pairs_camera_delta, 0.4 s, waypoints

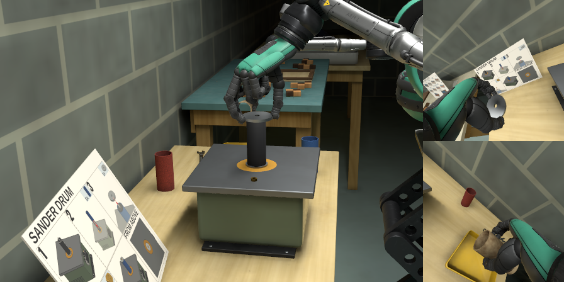R 102 -105 1736, 6 95 30, -99 1 15, 48, tips 15 14 124, 24 77 125, 6 77 125, -10 43 56, -22 42 51. L 82 -50 978, 4 96 29, 98 -9 16, 48, tips 15 -14 125, 24 -76 126, 6 -78 126, -10 -43 56, -22 -41 51. Base. Camera 633, -4 -95 -30

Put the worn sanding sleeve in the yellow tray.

R: position x=+4 y=+90 z=+48 rotation rx=+9.0 ry=+0.6 rz=-0.5 grip=-15 thumb thumb_x=+1 thumb_y=+11 thumb_z=-1 index index_x=-1 index_y=-6 index_z=+0 middle middle_x=+0 middle_y=-4 middle_z=-1 ring ring_x=+0 ring_y=+0 ring_z=+0 little little_x=+1 little_y=-1 little_z=+1 | L: position x=+0 y=+0 z=+0 grip=-15 thumb thumb_x=+1 thumb_y=-13 thumb_z=-1 index index_x=-1 index_y=+6 index_z=-1 middle middle_x=+0 middle_y=+6 middle_z=-1 ring ring_x=+0 ring_y=+0 ring_z=+0 little little_x=+0 little_y=+0 little_z=+0 | base forward=+0 left=+0 turn_left=+0.0
